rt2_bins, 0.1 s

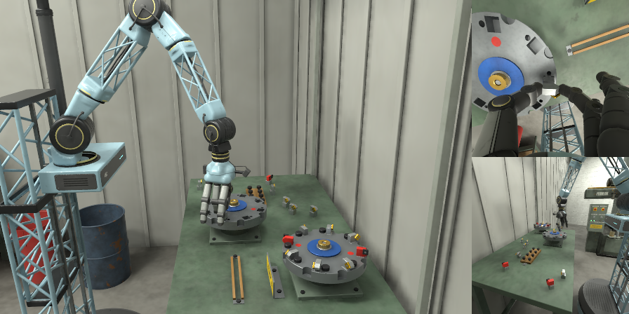R 585 -108 1003, -1 -1 -100, -34 -94 1, 26, tips 0 -25 175, 30 94 176, 0 24 177, -30 96 176. Base. Camera 631 -1371 1595, 0 95 -31, 100 -1 -3

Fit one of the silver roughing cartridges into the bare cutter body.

0 128 128 126 128 128 128 235 128 128 128 128 128 128 128 128 128 128 128 128 128 128 128
